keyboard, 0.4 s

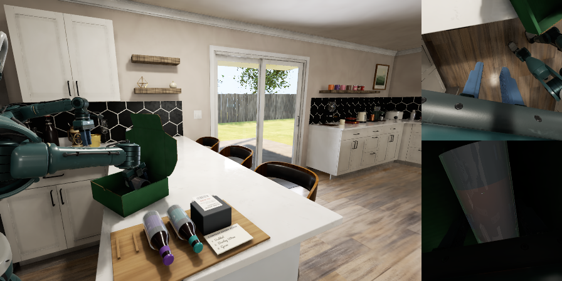R -379 440 965, 16 97 19, 56 -25 79, 73. L -661 213 1015, 7 100 -5, 6 -6 -100, 28. Base. Camera 466, 0 20 98, 100 1 0

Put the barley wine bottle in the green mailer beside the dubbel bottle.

R> a8 r48 s12 k1 j1
